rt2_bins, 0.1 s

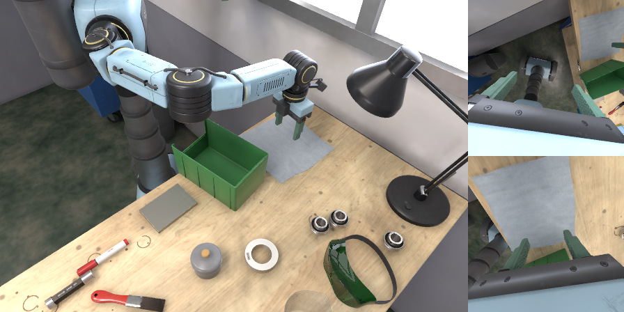R 500 -377 121, -2 -1 -100, 46 -89 0, 68. L 354 -39 398, 0 0 -100, 0 -100 0, 110. Camera 237 -1047 804, 10 65 -76, 99 -15 0

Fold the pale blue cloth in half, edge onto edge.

0 139 119 114 128 128 128 173 128 128 128 128 128 128 0
